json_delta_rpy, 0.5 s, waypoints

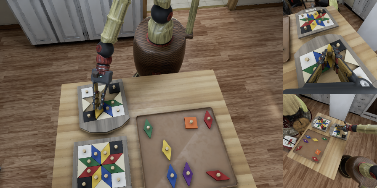R 638 -269 66, 71 -9 -70, -11 -99 1, 13. Base. Camera 1160 16 1025, -54 -7 -84, -11 99 -1

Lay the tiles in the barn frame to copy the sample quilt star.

{"arm": {"position": {"x": 0.0, "y": -0.7, "z": -5.0}, "grip": 0.00}}
